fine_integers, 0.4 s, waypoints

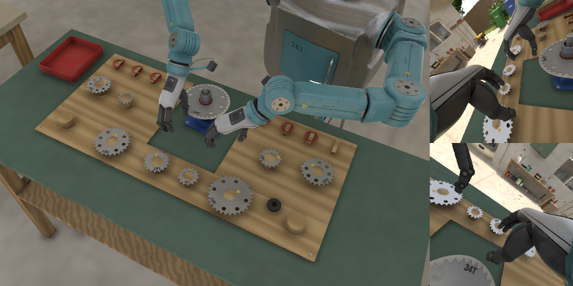R 624 -162 117, -1 13 -99, 100 8 0, 62, tips 16 8 125, 24 85 125, 7 85 125. L 613 8 147, -7 -11 -99, -75 66 -2, 62, tips 15 -9 124, 24 -85 125, 6 -85 125. Base. Camera 1150 371 960, -49 -37 -79, -62 79 2
62373,-16211,11683,-20666,-22374,-1322,6190,1553,822,12459,2369,8502,12525,695,8522,12499,61269,806,14728,12555,-27621,1087,6173,1502,-864,12448,2404,-8532,12525,615,-8542,12481,0,0,0

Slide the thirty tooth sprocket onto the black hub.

67360,-2542,7818,-21919,-20509,-2033,6233,1556,792,12459,2439,8528,12525,595,8522,12499,69009,12058,8423,17355,-24196,1723,6216,1515,-829,12449,2401,-8553,12525,612,-8563,12484,-1,1,1
